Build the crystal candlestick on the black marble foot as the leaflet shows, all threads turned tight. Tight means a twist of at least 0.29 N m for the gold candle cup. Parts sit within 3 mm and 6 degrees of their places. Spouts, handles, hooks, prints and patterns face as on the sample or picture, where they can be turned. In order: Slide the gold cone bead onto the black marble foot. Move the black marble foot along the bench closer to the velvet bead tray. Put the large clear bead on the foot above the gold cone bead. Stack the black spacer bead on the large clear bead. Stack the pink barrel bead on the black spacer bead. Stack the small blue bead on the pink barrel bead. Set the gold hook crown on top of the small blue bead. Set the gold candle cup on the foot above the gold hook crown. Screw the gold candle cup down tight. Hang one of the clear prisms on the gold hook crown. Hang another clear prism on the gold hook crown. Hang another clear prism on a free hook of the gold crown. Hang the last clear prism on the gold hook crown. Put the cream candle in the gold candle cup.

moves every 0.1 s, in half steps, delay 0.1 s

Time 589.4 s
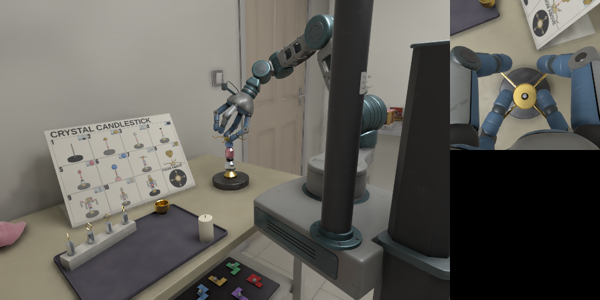C516 R498555495444579475522544587059t500461657i537500656m500539657r461500657e578477467

hold
Rt500498500m500503500
R500496500t500501500i500500501m500500501r501500500
R500478500t500504499i495500499m500494499r506500499
R500458500504496499500t500504500i496500500m500496500r504500500
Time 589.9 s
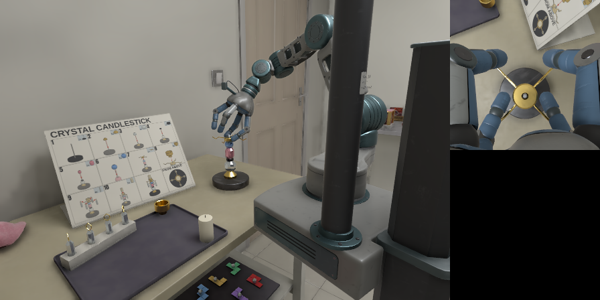C516 R498554495444579475522544587067t500457658i543500657m500543658r457500657e578477467

R500448494512488498500t500504499i495500499m500494499r505500499
R501450485521480499500t500499500i501500500m500500501r499500500
R508470460526476502500t500504499i494500499m500494499r506500499
R514492434529476505500t500500501i500500501m500501501r500500501
R517510412527478506500m500501500
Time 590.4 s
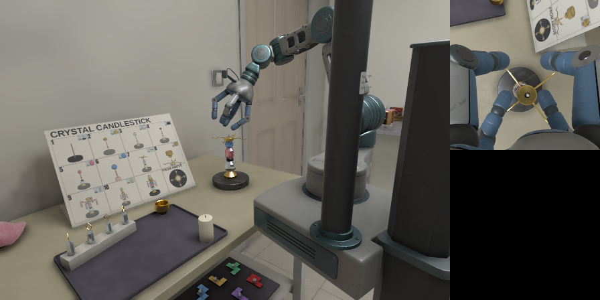C516 R500544487447583481507526596055t500462657i537500657m500537657r463500657e582472455

R520520401525478506500i502500501
R516528402527478506500t500499500
R509532406528478508500
R498534412527476506500
R487534416526474502500
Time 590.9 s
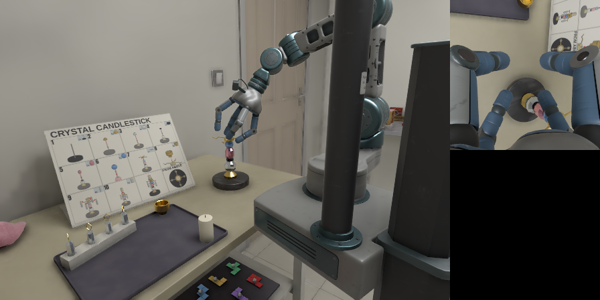C516 R502552462445583491486501599059t500461658i539500658m500539657r461500658e595469438

R472536421522470495500e491500503
R460538425518468490500
R448542431515468489500
R436542439515468489500
R429538452515468489500
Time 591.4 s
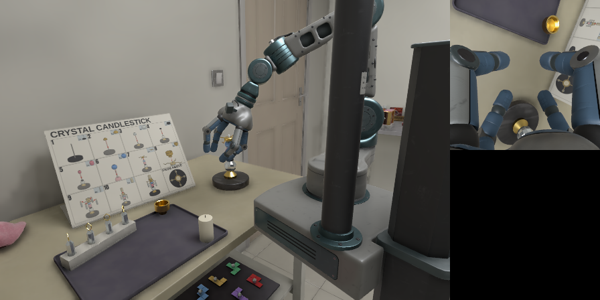C516 R493561445452588491460487591060t500461657i539500658m500539657r461500658e589469441

R427534463516470484500
R425530478513472481500
R424528487511474477500
R420526495511474477500
R414526501511474477500
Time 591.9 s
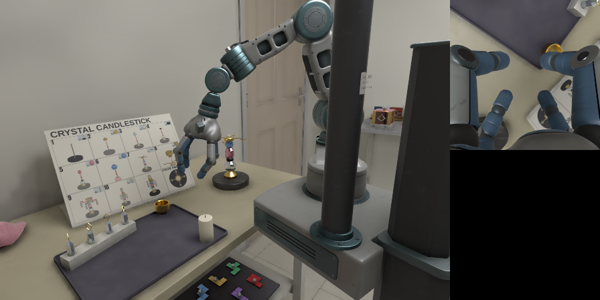C516 R473570438471595492435487575060t500461657i539500658m500539657r461500658e559473446

R409530505511474477500
R411534506511474477500
R425534504511474477500
R442534503510476480500
R463534502508482487500e435542490
